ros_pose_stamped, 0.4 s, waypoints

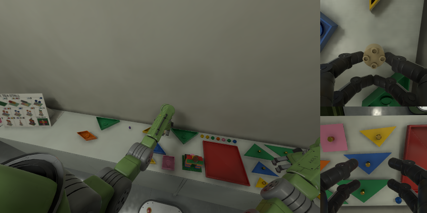R 417 -600 175, 0 0 -100, -1 100 0, 43, tips 19 -30 147, 18 29 146, -18 29 146, -18 -29 146. L 588 55 74, 1 0 -100, 100 -9 1, 25, tips 19 21 146, 18 -20 146, -18 -5 140, -18 5 140. Base. Camera 115 12 817, 71 13 -70, 18 -98 0
right_pose: {position: {x: 0.4167, y: -0.5996, z: 0.1753}, orientation: {x: -0.004, y: 1.000, z: 0.002, w: 0.002}}
right_gripper: {position: 0.0430}
right_thumb: {thumb_x: 0.0186, thumb_y: -0.0297, thumb_z: 0.1466}
right_index: {index_x: 0.0184, index_y: 0.0293, index_z: 0.1462}
right_middle: {middle_x: -0.0184, middle_y: 0.0292, middle_z: 0.1463}
right_ring: {ring_x: -0.0184, ring_y: -0.0295, ring_z: 0.1465}
left_pose: {position: {x: 0.5884, y: 0.0547, z: 0.0741}, orientation: {x: 0.737, y: 0.676, z: 0.002, w: 0.004}}
left_gripper: {position: 0.0249}
left_thumb: {thumb_x: 0.0187, thumb_y: 0.0208, thumb_z: 0.1456}
left_index: {index_x: 0.0184, index_y: -0.0202, index_z: 0.1460}
left_middle: {middle_x: -0.0184, middle_y: -0.0051, middle_z: 0.1402}
left_ring: {ring_x: -0.0184, ring_y: 0.0051, ring_z: 0.1404}
base: {forward: 0.0000, left: 0.0000, turn_left: 0.000}

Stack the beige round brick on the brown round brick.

right_pose: {position: {x: 0.4169, y: -0.5995, z: 0.1753}, orientation: {x: -0.004, y: 1.000, z: 0.002, w: 0.002}}
right_gripper: {position: 0.0435}
right_thumb: {thumb_x: 0.0186, thumb_y: -0.0300, thumb_z: 0.1466}
right_index: {index_x: 0.0184, index_y: 0.0298, index_z: 0.1463}
right_middle: {middle_x: -0.0184, middle_y: 0.0293, middle_z: 0.1462}
right_ring: {ring_x: -0.0184, ring_y: -0.0295, ring_z: 0.1464}
left_pose: {position: {x: 0.5569, y: 0.0182, z: 0.0886}, orientation: {x: 0.586, y: 0.810, z: 0.002, w: 0.001}}
left_gripper: {position: 0.0104}
left_thumb: {thumb_x: 0.0186, thumb_y: -0.0049, thumb_z: 0.1338}
left_index: {index_x: 0.0184, index_y: 0.0168, index_z: 0.1260}
left_middle: {middle_x: -0.0184, middle_y: 0.0137, middle_z: 0.1293}
left_ring: {ring_x: -0.0184, ring_y: -0.0137, ring_z: 0.1295}
base: {forward: 0.0000, left: -0.0002, turn_left: 0.000}
